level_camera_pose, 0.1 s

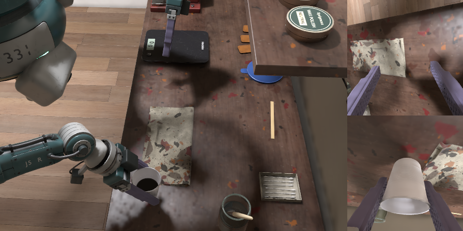R -53 721 404, 57 82 4, -8 0 100, 57. L -22 637 789, -17 88 -45, 4 46 89, 80. Camera 790, -1 76 65, 100 1 0
R487680351557582504492500600057 L494659447483588455504546589080

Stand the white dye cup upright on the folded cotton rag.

R490679363556582510483500599056
